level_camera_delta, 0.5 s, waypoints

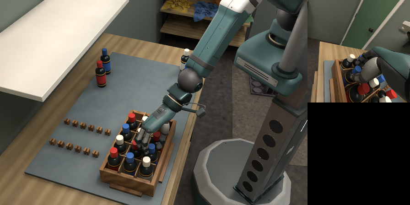R 24 744 583, -8 97 -24, -86 -19 -47, 33, tips 15 23 125, 22 71 126, 4 70 125. Base. Camera 1690, 3 69 73, 100 -4 0

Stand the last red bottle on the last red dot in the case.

R486459528498508499499t500500500i500500500m500500500 B500500500
